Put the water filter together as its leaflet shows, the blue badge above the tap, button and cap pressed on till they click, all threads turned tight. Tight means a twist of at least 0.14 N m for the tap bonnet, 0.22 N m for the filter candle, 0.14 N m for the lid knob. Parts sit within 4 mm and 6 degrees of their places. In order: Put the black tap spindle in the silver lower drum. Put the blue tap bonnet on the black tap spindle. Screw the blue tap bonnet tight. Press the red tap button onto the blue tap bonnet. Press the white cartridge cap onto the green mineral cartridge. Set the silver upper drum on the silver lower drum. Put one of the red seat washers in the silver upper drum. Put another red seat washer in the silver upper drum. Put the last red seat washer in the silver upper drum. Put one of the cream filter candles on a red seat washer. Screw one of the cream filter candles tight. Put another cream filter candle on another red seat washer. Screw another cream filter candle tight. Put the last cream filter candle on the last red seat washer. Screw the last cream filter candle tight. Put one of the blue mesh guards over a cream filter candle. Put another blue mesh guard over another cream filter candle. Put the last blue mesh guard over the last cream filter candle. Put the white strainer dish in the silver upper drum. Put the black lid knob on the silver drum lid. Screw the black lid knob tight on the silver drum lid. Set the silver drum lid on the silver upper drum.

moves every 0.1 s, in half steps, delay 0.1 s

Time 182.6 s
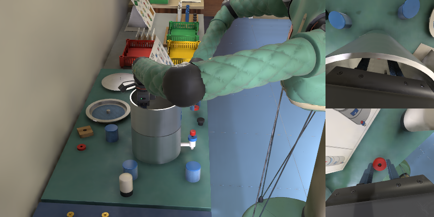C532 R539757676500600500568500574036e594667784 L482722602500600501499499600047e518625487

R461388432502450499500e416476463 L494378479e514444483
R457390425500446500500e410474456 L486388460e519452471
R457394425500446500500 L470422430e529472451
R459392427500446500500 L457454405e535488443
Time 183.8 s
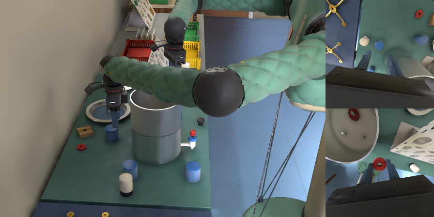C532 R510695628500600501454499589036e542644749 L458704553501600501499499600047e537616458

R459562435498438501500 L455548407
R481596472498448501500 L457544415
R498594499498462501500 L468532435e497524503
R505568509499476502500 L478518456e490514509
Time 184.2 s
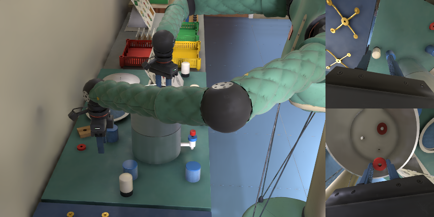C532 R501702613501600501422500562036e533648735 L448714534501600501499499600047e541623453

R505536509499488502500 L491508478
hold
hold
hold
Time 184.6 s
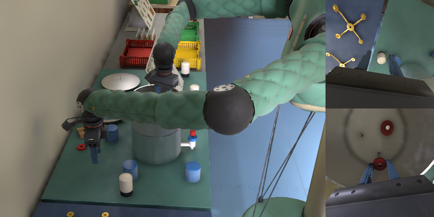C532 R501715614499600500413499549036e534653735 L444718526500600501499499600047e542623452

hold
hold
hold
hold
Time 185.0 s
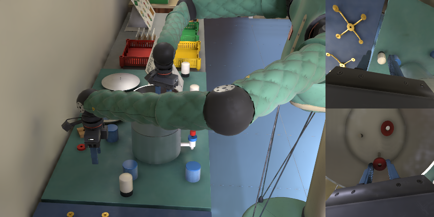C532 R501715613500600500413499549036e534653735 L444718525500600501499499600047e542623452

hold
R503498503 L501494504
R504498505 L502494506
L502496506
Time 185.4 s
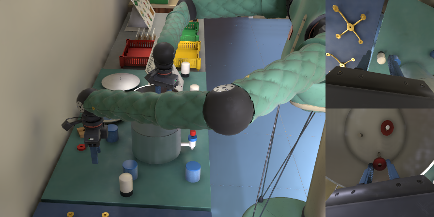C532 R501715614500600500413499549036e534653735 L444718526500600501499499600047e542623452

hold
hold
hold
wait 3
R495516491
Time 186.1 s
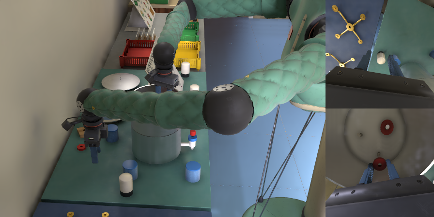C532 R501715614500600500413499549036e534653736 L444718526500600501499499600047e541623453

R491534484
R494536487
R498528494
R500526500
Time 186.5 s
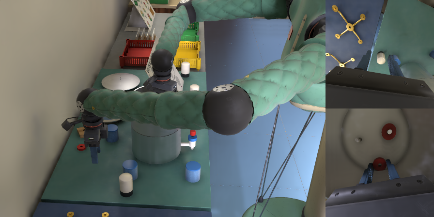C532 R500722611500600501413500549036e533656733 L444718526500600501499499600047e541623453

R502526501
R502526501
R502526501
R502516501
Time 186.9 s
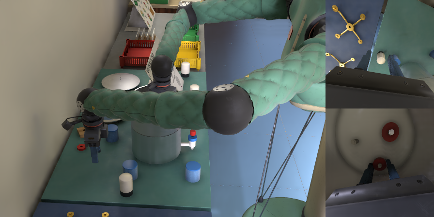C532 R499728611500600500413499549036e534659732 L444718526500600501499499600047e541623453

hold
hold
R502496501499500498511
hold
